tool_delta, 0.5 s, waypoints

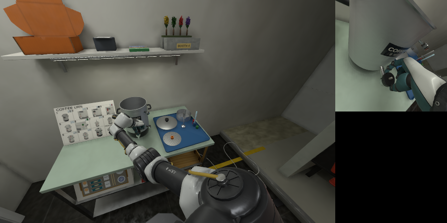R -217 608 595, -1 100 1, 46 -1 89, 12, tips -3 29 125, 33 66 126, 6 45 69, -10 41 63, -22 40 57. Base. Head -46 35. Camera 747, 1 58 82, 100 -1 0

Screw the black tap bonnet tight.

R500500500500500500493t516503498i486495497m500500500r500500500l501500500 B500500500 E501500
